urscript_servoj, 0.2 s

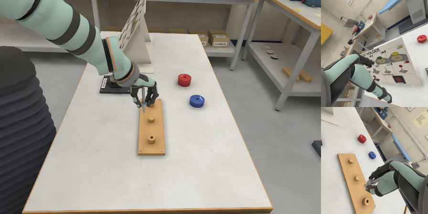R joints 33 122 -70 122 50 -19 77, 335 -513 118, 0 -1 -100, 98 -20 0, 13, tips 13 25 104, 20 51 106, 5 51 105. L joints 114 27 -75 92 110 -108 124, 460 -82 333, 0 0 -100, -100 0 0, 81, tips 13 10 103, 18 -89 104, 3 -90 105. Torso joints 304. Base. Camera 19 -908 525, 54 55 -64, 74 -67 5
servoj([0.5758, 2.1231, -1.2273, 2.1323, 0.8748, -0.3242, 1.3358]) # right
rq_move(213) # right
set_thumb([0.013, 0.025, 0.104]) # right
set_index([0.020, 0.051, 0.106]) # right
set_middle([0.005, 0.051, 0.105]) # right
servoj([1.9966, 0.4787, -1.3145, 1.6069, 1.9183, -1.8846, 2.1649]) # left
rq_move(0) # left
set_thumb([0.013, 0.010, 0.103]) # left
set_index([0.018, -0.089, 0.104]) # left
set_middle([0.003, -0.090, 0.105]) # left
set_torso([0.304])
set_base([0.000, 0.000, 0.0000])

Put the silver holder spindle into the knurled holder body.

servoj([0.6045, 2.0905, -1.1447, 2.2387, 0.9149, -0.4621, 1.3681]) # right
rq_move(255) # right
set_thumb([0.014, 0.033, 0.102]) # right
set_index([0.019, 0.047, 0.104]) # right
set_middle([0.006, 0.047, 0.104]) # right
servoj([1.9971, 0.4771, -1.3146, 1.6058, 1.9181, -1.8846, 2.1654]) # left
